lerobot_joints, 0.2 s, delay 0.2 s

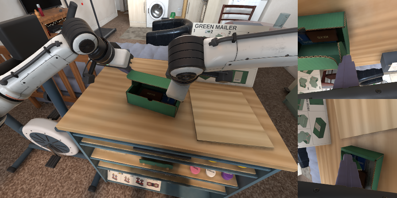R joints 109 20 -103 109 64 -88 22, 544 -81 124, 64 -17 -75, -69 32 -66, 0. L joints 67 36 -53 103 53 -80 38, 615 122 129, 62 -27 -74, 30 95 -9, 0. Torso joints 277. Base. Head 5 44. Camera 151 7 430, 72 6 -69, 9 -100 0
{"right_j1.pos": 108.6, "right_j2.pos": 20.3, "right_j3.pos": -103.2, "right_j4.pos": 108.5, "right_j5.pos": 64.0, "right_j6.pos": -87.5, "right_j7.pos": 22.1, "right_grip.pos": 0, "left_j1.pos": 67.4, "left_j2.pos": 35.9, "left_j3.pos": -52.7, "left_j4.pos": 102.8, "left_j5.pos": 53.3, "left_j6.pos": -80.2, "left_j7.pos": 38.4, "left_grip.pos": 0, "t1.pos": 277.1, "forward.pos": 0.0, "left.pos": 0.0, "turn_left.pos": 0.0, "pan.pos": 5.1, "tilt.pos": 43.9}

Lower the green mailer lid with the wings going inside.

{"right_j1.pos": 104.2, "right_j2.pos": 14.7, "right_j3.pos": -109.9, "right_j4.pos": 114.6, "right_j5.pos": 50.7, "right_j6.pos": -91.9, "right_j7.pos": 36.1, "right_grip.pos": 0, "left_j1.pos": 54.9, "left_j2.pos": 42.5, "left_j3.pos": -53.3, "left_j4.pos": 113.8, "left_j5.pos": 41.6, "left_j6.pos": -68.3, "left_j7.pos": 44.3, "left_grip.pos": 0, "t1.pos": 277.1, "forward.pos": 0.0, "left.pos": 0.0, "turn_left.pos": 0.0, "pan.pos": 5.0, "tilt.pos": 43.9}
